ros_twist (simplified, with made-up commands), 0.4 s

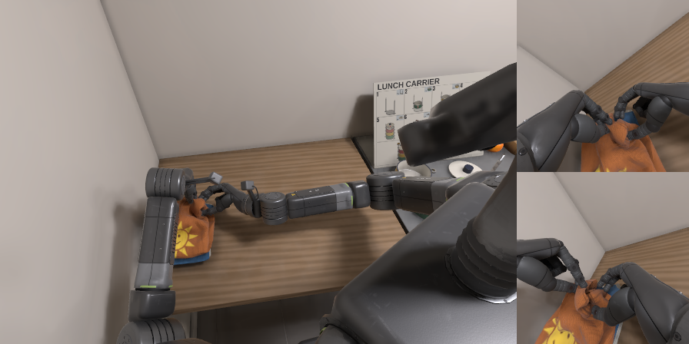R 575 95 94, 38 84 -37, 91 -41 0, 35, tips 15 22 125, 24 72 126, 6 72 125, -10 40 67, -21 39 60. L 587 122 138, 9 -4 -100, -89 45 -10, 0, tips 12 -40 125, 25 -49 125, 6 -52 125, -10 -43 56, -22 -41 51. Base. Camera 10 270 764, 60 -40 -69, -58 -81 -4

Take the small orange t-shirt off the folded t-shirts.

right_twist: {linear: {x: 0.001, y: 0.013, z: 0.001}, angular: {x: 0.00, y: 0.00, z: 0.00}}
right_gripper: {position: 0.017}
right_thumb: {thumb_x: 0.000, thumb_y: 0.027, thumb_z: 0.000}
right_index: {index_x: 0.000, index_y: -0.026, index_z: 0.000}
right_middle: {middle_x: 0.000, middle_y: -0.021, middle_z: 0.000}
right_ring: {ring_x: 0.000, ring_y: 0.000, ring_z: 0.000}
right_little: {little_x: 0.000, little_y: 0.000, little_z: 0.000}
left_twist: {linear: {x: 0.000, y: 0.000, z: 0.000}, angular: {x: 0.00, y: 0.00, z: 0.00}}
left_gripper: {position: 0.000}
left_thumb: {thumb_x: 0.000, thumb_y: 0.000, thumb_z: 0.000}
left_index: {index_x: 0.000, index_y: 0.000, index_z: 0.000}
left_middle: {middle_x: 0.000, middle_y: 0.000, middle_z: 0.000}
left_ring: {ring_x: 0.000, ring_y: 0.000, ring_z: 0.000}
left_little: {little_x: 0.000, little_y: 0.000, little_z: 0.000}
cmd_vel: {linear: {x: 0.000, y: 0.000}, angular: {z: 0.000}}
